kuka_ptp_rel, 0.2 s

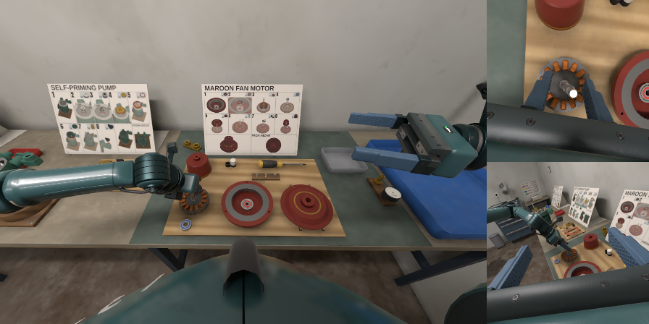R joints -36 75 42 131 -28 41 -63, 362 -204 1159, 37 93 -10, 93 -37 -3, 110. L joints 71 53 -90 126 -135 74 70, 439 167 897, 47 -7 -88, -16 -99 0, 44. Torso joints 406. Base. Head 0 45. Camera 111 0 1337, 71 0 -70, 0 -100 0

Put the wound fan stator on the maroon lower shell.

R: PTP_REL {A1 0.03, A2 0.08, A3 -0.05, A4 -0.01, A5 0.04, A6 -0.06, A7 -0.02}
L: PTP_REL {A1 -0.16, A2 -0.12, A3 -0.09, A4 -0.16, A5 -0.21, A6 -0.12, A7 0.06}
